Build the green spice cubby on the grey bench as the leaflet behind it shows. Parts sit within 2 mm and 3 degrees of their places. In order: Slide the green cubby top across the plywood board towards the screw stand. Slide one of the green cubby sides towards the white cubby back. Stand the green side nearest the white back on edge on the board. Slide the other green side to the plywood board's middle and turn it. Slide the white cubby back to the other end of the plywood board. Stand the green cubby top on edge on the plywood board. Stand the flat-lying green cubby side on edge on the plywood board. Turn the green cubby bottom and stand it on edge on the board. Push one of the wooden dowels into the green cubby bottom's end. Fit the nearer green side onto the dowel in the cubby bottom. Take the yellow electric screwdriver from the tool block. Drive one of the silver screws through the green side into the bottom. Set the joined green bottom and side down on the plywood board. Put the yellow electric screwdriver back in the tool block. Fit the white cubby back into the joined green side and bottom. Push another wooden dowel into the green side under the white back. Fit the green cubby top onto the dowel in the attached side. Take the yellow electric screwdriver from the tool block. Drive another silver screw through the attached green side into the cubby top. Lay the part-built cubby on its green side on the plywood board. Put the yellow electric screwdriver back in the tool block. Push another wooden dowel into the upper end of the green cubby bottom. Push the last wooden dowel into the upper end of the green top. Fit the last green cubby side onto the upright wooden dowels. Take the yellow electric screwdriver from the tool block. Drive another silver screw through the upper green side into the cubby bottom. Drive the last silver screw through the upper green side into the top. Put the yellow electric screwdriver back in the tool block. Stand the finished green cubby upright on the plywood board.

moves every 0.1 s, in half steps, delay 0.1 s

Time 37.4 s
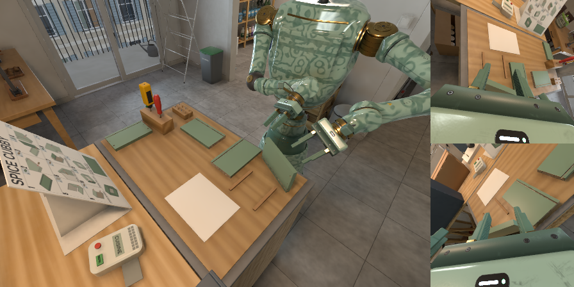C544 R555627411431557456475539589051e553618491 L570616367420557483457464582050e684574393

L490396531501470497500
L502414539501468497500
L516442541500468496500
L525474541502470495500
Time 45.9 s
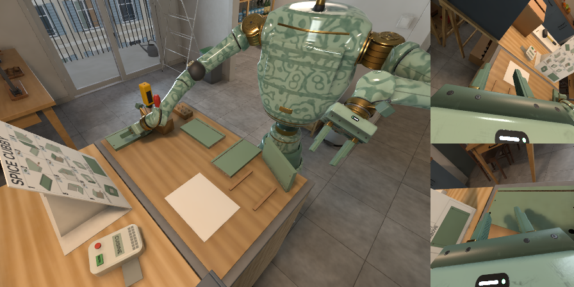C544 R394659437415552507525528593051e480602486 L571593339440561447421466550050e676567363

R500514500
hold
hold
hold
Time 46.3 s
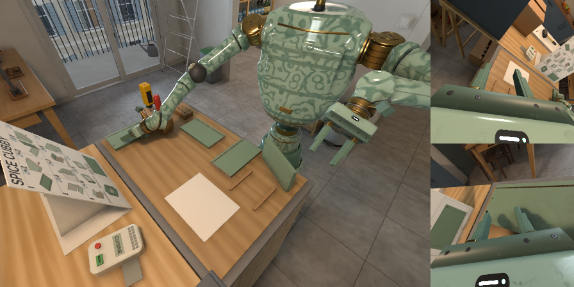C544 R393662437415552507524528593051e481603484 L571593339440560447421466550050e676567363

R500502500
R500504500
R502506499
R504508498
R515508489
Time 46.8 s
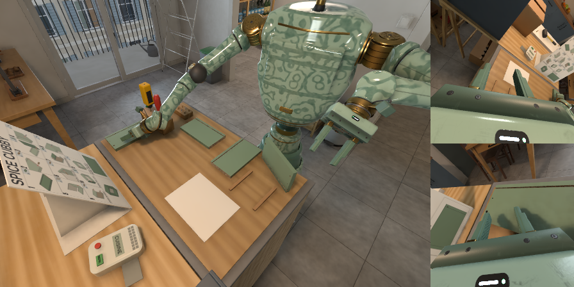C544 R393662437414551507524527593050e481603483 L571592339440560447421466550050e676567363

R529510476499500498500
R545510460
R555510451
R560510444
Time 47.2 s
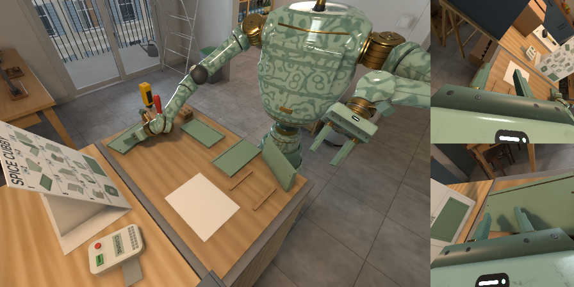C544 R399663431414551508524526593050e482605482 L571593339440560447421466550050e676567363

R560508444e516508473
R560508444
R560508444
R562508443
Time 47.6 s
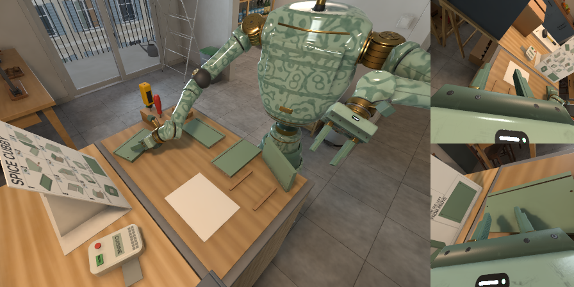C544 R412663419414551508524526593050e486607476 L571592339440560447421466550050e676567363

R562508443
R561508442
R561508442
R558506448
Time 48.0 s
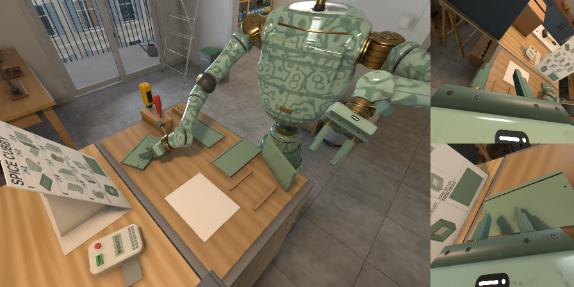C544 R424663408414551508524526593051e492609468 L571592339440560447421466550050e675567363

R548506456
R532506473
R518506485
hold
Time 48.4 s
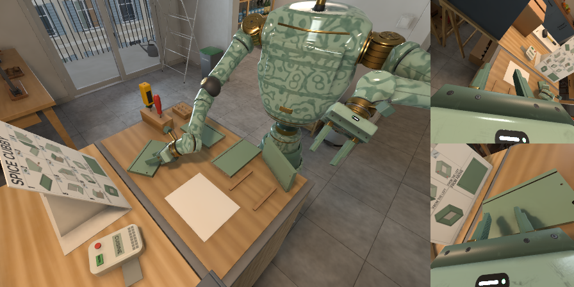C544 R432663400414551508524526593050e497610461 L571592339440560447421466550050e676567363

hold
R504508498
R505508496
R513508490
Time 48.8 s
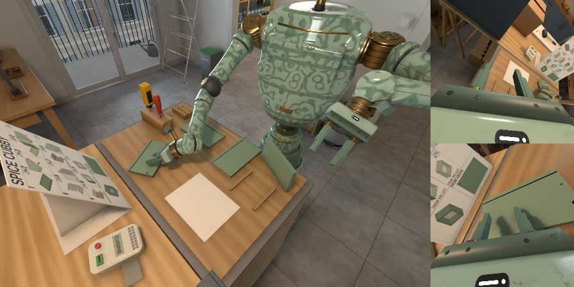C544 R432663400414551508524526593051e498610461 L571592339440560447421466550050e676567363

R525510482
R540510471
R543508470
R539508476
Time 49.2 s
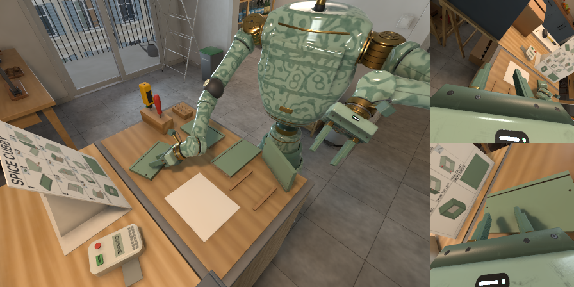C544 R438663396414551508524526593050e500610458 L571593339440560447421466550050e676567363

R529508482497500497500
R516508491
hold
hold
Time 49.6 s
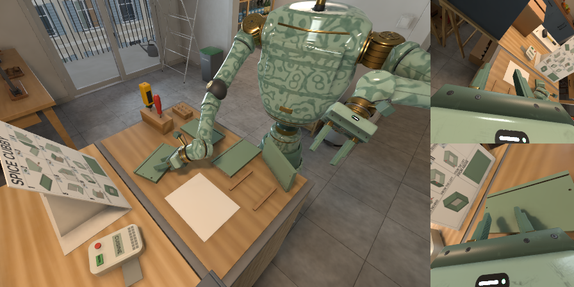C544 R442663393414551508524527593051e504610455 L571592339440560447421466550050e675567363

R502500499 L485506507500502500500
R502490499 L471516518500504500500
R503472497497498499500 L447530533498506501500
R504456494499494498500 L428538545498510501500
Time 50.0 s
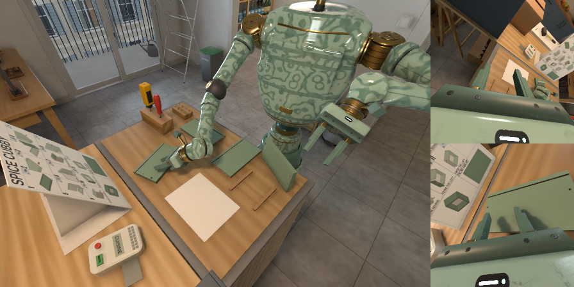C544 R443662393415552507524527593051e503610455 L567595341439560448422466552050e673568362

R507456481498484496500e470494522 L415544554498512501500
R513462470500476496500 L409548556498512501500
R518470461500468496500 L409550556499512503500
R523472454499464494500 L409550556499512503500
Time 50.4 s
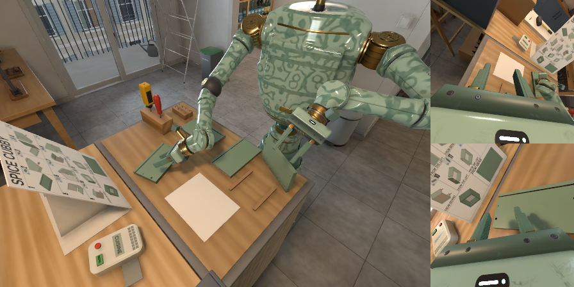C544 R445653388416554495512527596051e498610460 L549605352435560453426466558050e657574359

R525474454499462494500 L412548557499512503500
R527474453499460494500 L410548558499512503500
R528476455501460493500 L410548558498512501500
R528474455500460491500 L410550558498512501500
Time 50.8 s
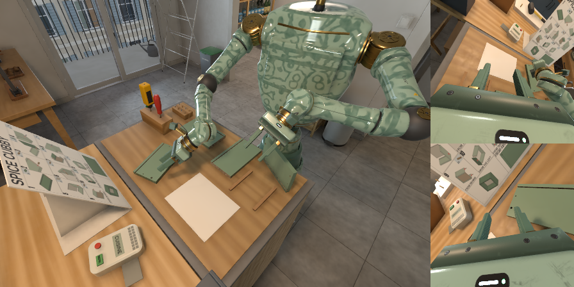C544 R450648377423558472486527595051e493607464 L530615364431559458432465565050e638583361

R530472456499460492500 L411548555499514503500
R531472457499460494500 L410550558499514503500
R533474457499462494500 L412548557497512503500
R534474458499462494500 L412548557498512501500
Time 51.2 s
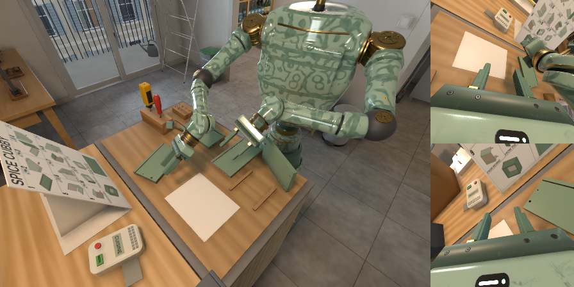C544 R457642368437561452461528587051e488603466 L510626376426557464439465571050e620590368

R535474460499460492500 L418544552498512501500
R536472462500460491500 L430538545499510503500
R537472461501462493500 L450526531499508503500
R536474464499464494500 L472514517
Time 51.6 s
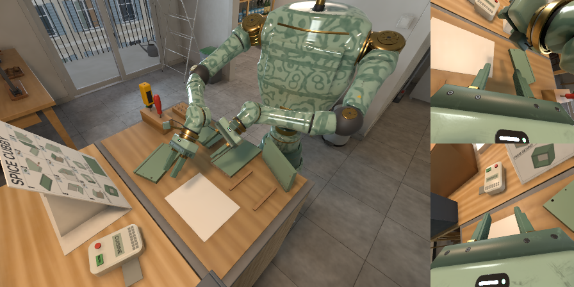C544 R464637359457564437439531573051e485598466 L494635386423556469444466576050e605594378

R533478470499468494500 L490506507
R522482481500476496500
R513490490499486498500
hold
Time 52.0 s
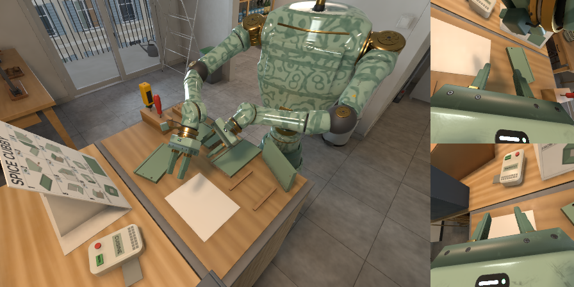C544 R470632353473565429427534559051e483594464 L491636388423556470445466576050e602595381

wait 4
R501498502
hold
hold
hold
B500497499
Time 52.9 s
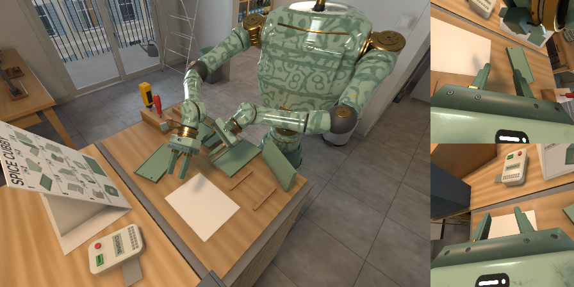C544 R470632353474565429426534558051e483593464 L491636388423556470445466576050e602595381

B498490496
B496479493
B494469489
B493461487
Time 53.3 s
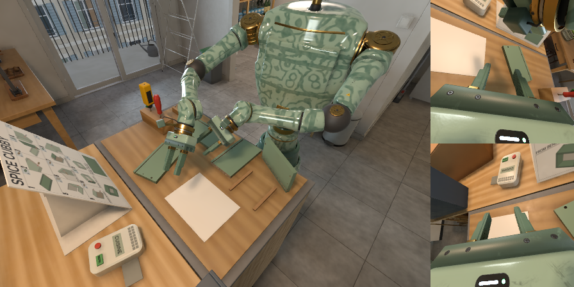C544 R464632359472565429427534559051e480593469 L486636393422556471447465577050e597595384

B492457485
B492454484
B492456485
B492461487
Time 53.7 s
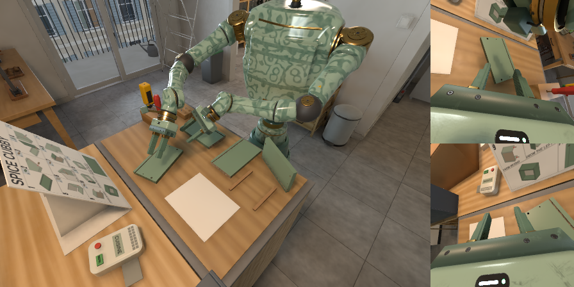C544 R445632379469565430430534563051e467593486 L468636411421556475450466579050e580595396

B494469489
B496479492
B498490496
hold
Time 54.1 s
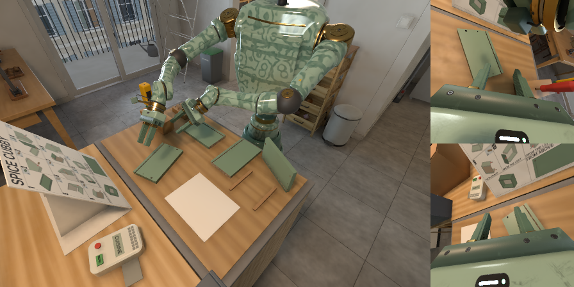C544 R433632392468565431432534564051e457593500 L458636424421556477452466581050e567595407

hold
hold
hold
hold
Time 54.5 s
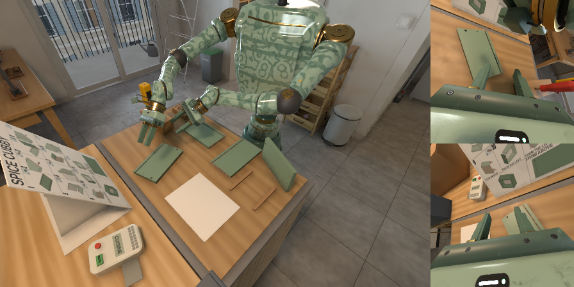C544 R433632391467565431432534565051e456593501 L458636424420556477452466581050e567595407

R502508499e497508499 L502508499e501516502
R502524499e496522500 L502524499e503538501
R500536500e491536500 L500536500e502554499
R498532501e489534500 L498532501e502554499
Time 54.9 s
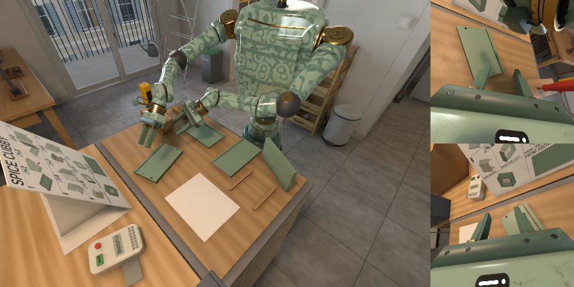C544 R434636391467565431432534565051e456595501 L458640424421556477452466581050e567598408

R501516502e492520501 L501516502e503538501
R503498501 Le503516501
L503496501
hold
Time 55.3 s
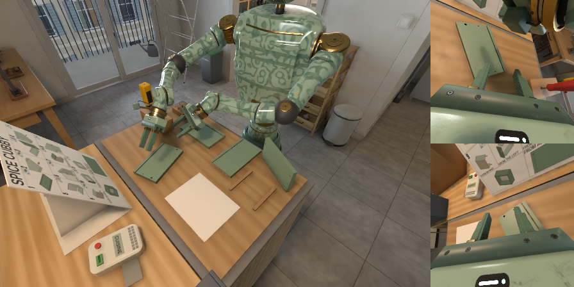C544 R433639392467565431432534565051e454600501 L458642424420556477452466581050e568606408

hold
R500504500 L500502500
R500512496 L497508499
R498524490 L492518497
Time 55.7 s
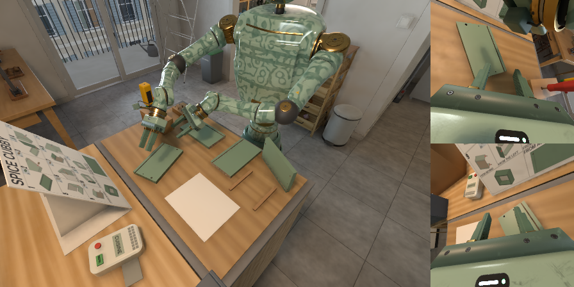C544 R433639391467565431432534565051e455600501 L458643424420556477452466581050e568606408

R495546480 L482534495
R490564474500498500500 L474548492
R491572471 L474554492
R492570473 L477552493
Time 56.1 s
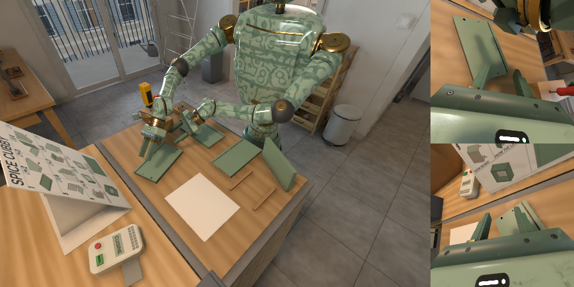C544 R432650387468565431431534564051e458603496 L453651422421556477452466581050e565608411

R495558480 L484544494
R497542488 L492536497
R498526496 L497522499
R500516500 L500514500
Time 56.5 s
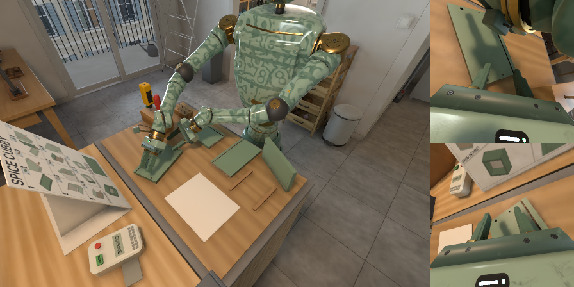C544 R430661383468565431431534564051e465605488 L450660421420556477452466581050e562609417

hold
hold
hold
R501504502 L501504502
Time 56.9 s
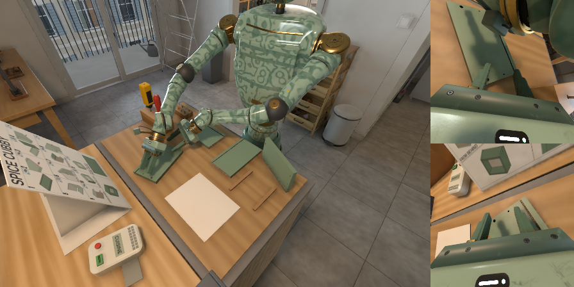C544 R430662383468565431431534564051e466606488 L450661421420556477452466581050e562610418

hold
R501506502 L503506501
R502508504 L506508499
R504508518 L518508496
R507510534 L535510491
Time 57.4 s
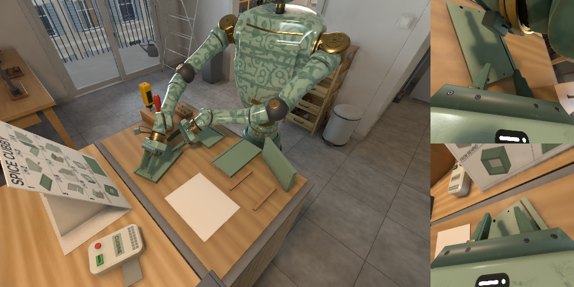C544 R430662383468564430431534564050e466606488 L450661421420555477453466581049e562610418

R511512559 L551510481
R517512571 L555510475
R526512576 L553510467
R534512575 L548510465
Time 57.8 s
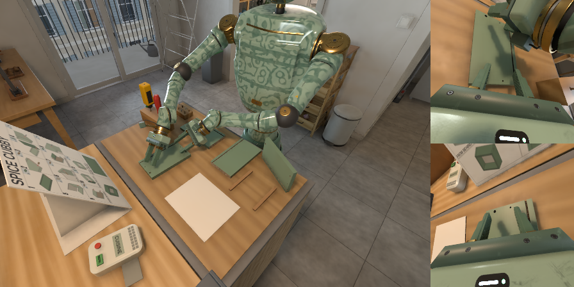C544 R433662395467564430430533564051e460609500 L461661418420555476453466581049e570613411

R542512573 L541510464
R547512571 L533510466
R552512567 L525510467
R557512564 L519510469
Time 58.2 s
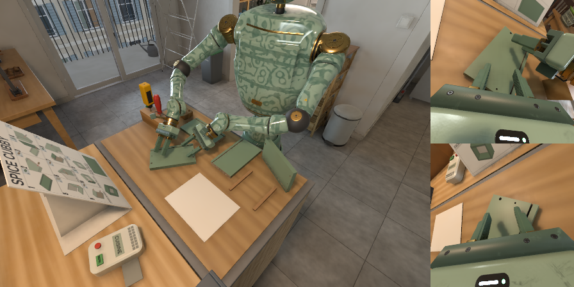C544 R441662410466563430430533564051e457613516 L469661412420555476453466581049e579613404

R564512559 L514510472
R566512554501500493500 L509510476
R571512549 L504510479
R573512544 L501510482
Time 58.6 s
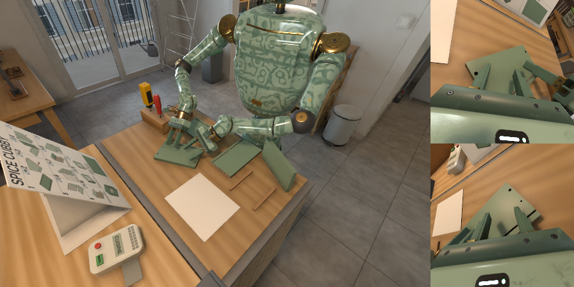C544 R453662422466563430430533564051e458615528 L471661407420555476452466581049e582612401

R574512537 L498510486
R564512530 L496510491
R551512521 L494510492
R530512513
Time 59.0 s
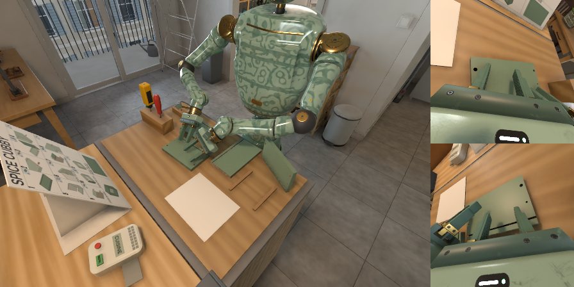C544 R466662429466563430430533564051e460619534 L471661405420555476452467581050e582612400

R513512505
hold
hold
R504504500 L496500495
R503494501 L496490495
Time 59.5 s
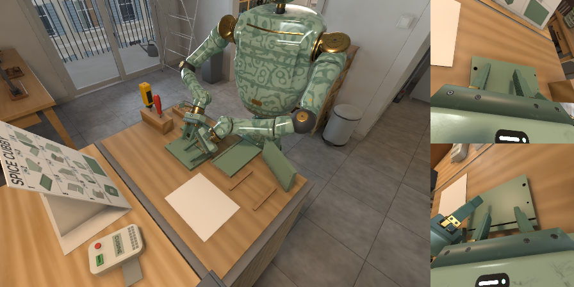C544 R468662430467564430430533563050e461620535 L471661405421556476452467581050e582612400

R500476500503502497500 L499468494
R492458497502506499520 L513446494
R475462489505514502500 L535434480500494500500
R456474480509524505500 L555434466502490499500
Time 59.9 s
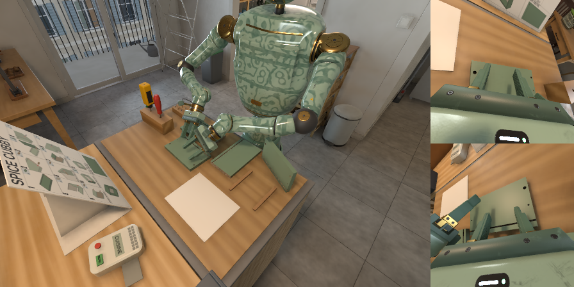C544 R467658430467565432432533565052e460619534 L472655404420556476452466581050e583609397

R445486476512530508500 L569432458502488499500
R438490475514534511500 L577430452501486497500
R437492476516536510500 L582430452501486497500
R434492475516538510500 L583430450501486497500
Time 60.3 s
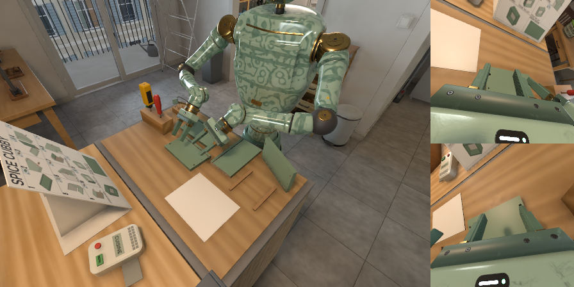C544 R457654425451568446445524580071e462620523 L485641396423557470445466576050e596602389

R437492476516536510500 L583430450502486499500
R439490477514536511500 L583430450502486499500
R442488478514536511500 L582430452503486497500
R443488480513536509500 L582428452503486497500
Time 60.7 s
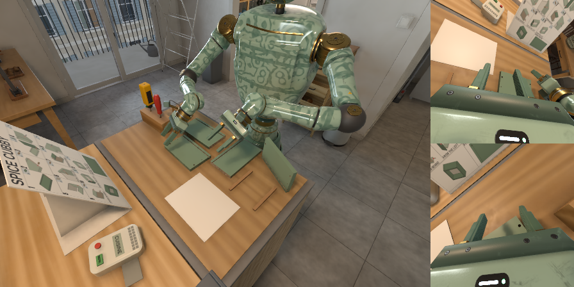C544 R443653420435569469467511594071e467621508 L503626386427558464438465570050e611594382

R453490484512530508500 L583430451501486497500
R464492488510524507500 L583430451502484499500
R479494492505514506500 L582432454502484499500
R490496498 L575436457501486497500
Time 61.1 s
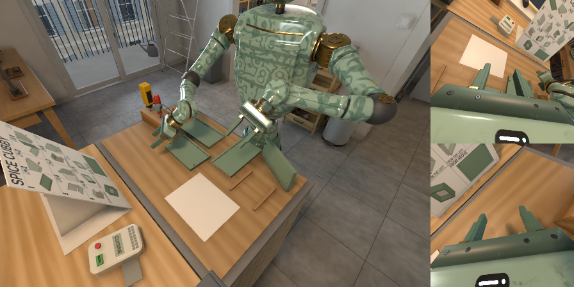C544 R433651416427567490488501599071e472618493 L520611375432559457430465563050e627583380

L560448467501490497500
R499498503500500500500 L538466478
R500500500 L519484489500496500500
hold
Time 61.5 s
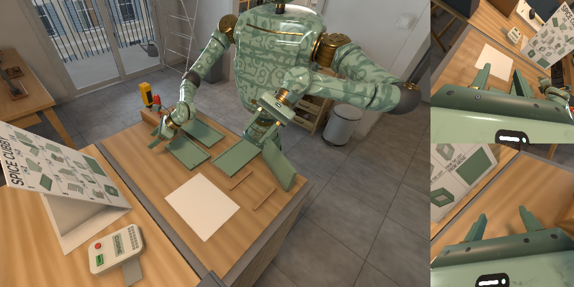C544 R431651416425566493490500600071e472617492 L532601369435560453426466558050e638576382

hold
hold
B500501501
B500507506
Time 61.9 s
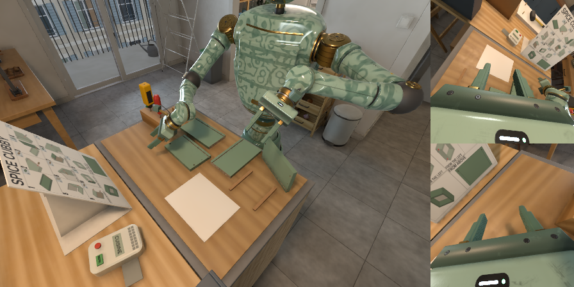C544 R431651416425566493490500600071e472617491 L533600368436560452425466557050e639576382

B501518516
L505500498 B502531528
B502541538
B502549544
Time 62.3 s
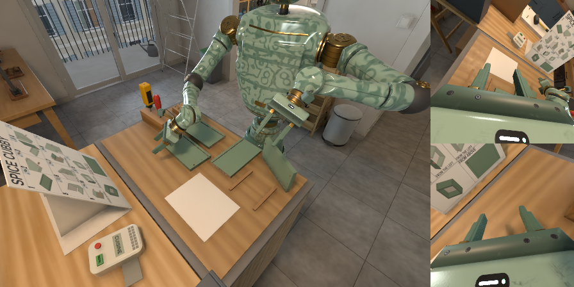C544 R440651405426566489486500599071e478617482 L544600362439560449423466553050e650576380

B502553548
B502554548
B502550545
B502544539
